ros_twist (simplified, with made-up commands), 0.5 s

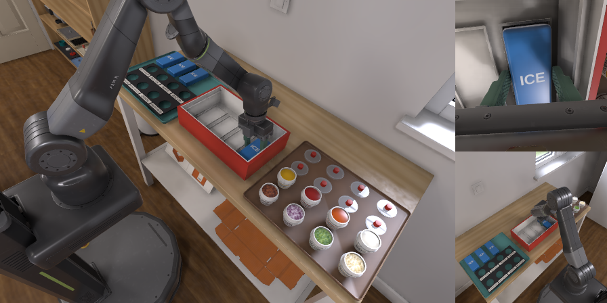R 549 -241 37, 0 -19 -98, 0 -98 19, 59. Base. Camera 55 -548 689, 48 42 -77, 72 -69 7

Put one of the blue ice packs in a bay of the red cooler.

twist: {linear: {x: 0.001, y: 0.008, z: 0.042}, angular: {x: 0.00, y: 0.00, z: 0.00}}
gripper: {position: 0.059}
cmd_vel: {linear: {x: 0.000, y: 0.000}, angular: {z: 0.000}}
